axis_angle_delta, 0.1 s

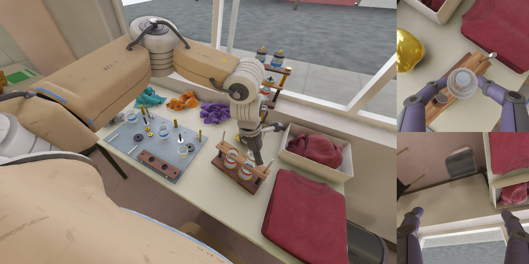R 460 -432 370, 40 -10 -91, 26 97 0, 126, tips 0 -74 146, 0 74 147. L 447 59 175, 23 -25 -94, -74 -67 0, 42, tips 0 29 146, 0 -30 146. Base. Head 36 48. Camera 91 45 627, 54 39 -74, 59 -81 0

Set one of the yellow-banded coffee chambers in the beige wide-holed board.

right position: 0.0 0.0 0.0; rotation: -0.90 -0.43 0.04 0.1; thumb: 0.0 0.0 0.0; index: 0.0 0.0 0.0
left position: 0.0 -0.2 -1.0; rotation: -0.65 -0.65 0.39 0.1; gripper: 2.7; thumb: 0.0 -1.8 -0.5; index: 0.0 2.7 -0.8
base: 0.0 0.0 0.0
head: -0.1 0.0
